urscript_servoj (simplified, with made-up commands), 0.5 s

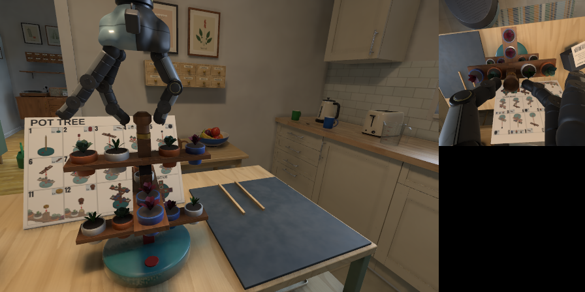R joints -12 31 13 89 -7 63 -41, 707 253 328, -2 0 -100, 40 92 -1, 41, tips 0 -34 176, 30 116 165, 0 31 178, -30 125 157. Torso joints 614. Camera 285 389 399, 75 -59 -29, -60 -80 5
servoj([-0.2057, 0.5402, 0.2221, 1.5503, -0.1166, 1.0911, -0.7087])
rq_move(186)
set_thumb([0.000, -0.034, 0.176])
set_index([0.030, 0.116, 0.165])
set_middle([0.000, 0.031, 0.178])
set_ring([-0.030, 0.125, 0.157])
set_torso([0.614])

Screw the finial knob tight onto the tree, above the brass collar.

servoj([-0.0668, 0.5628, 0.4243, 1.5548, -0.2351, 1.0995, -1.5301])
rq_move(185)
set_index([0.030, 0.123, 0.159])
